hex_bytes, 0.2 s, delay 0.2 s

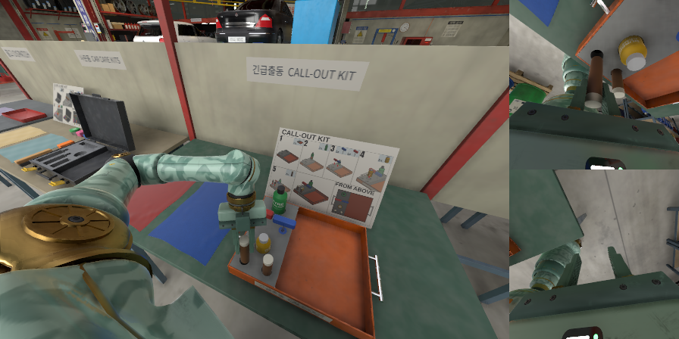R 553 333 -105, 1 100 -1, 84 -1 -54, 50. L -26 429 222, 4 92 -39, 99 0 10, 25. Base. Head 40 38. Camera 561, 0 62 79, 100 0 0

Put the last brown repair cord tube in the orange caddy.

8008008008008008008C28307F0813800800800FE8800800800800800
